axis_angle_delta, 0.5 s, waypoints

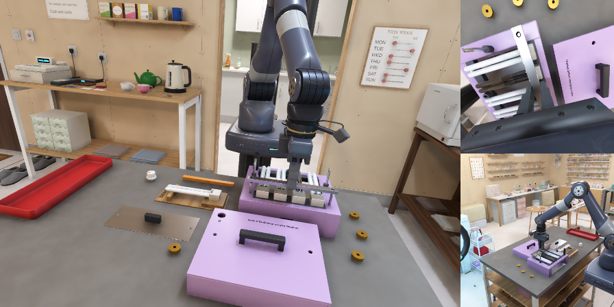R 523 140 992, 0 -1 -100, 100 1 0, 15. Base. Camera 1094 84 1290, -91 -16 -39, -20 98 6

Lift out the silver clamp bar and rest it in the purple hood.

position: 5.2 -2.4 0.6; gripper: 0.8
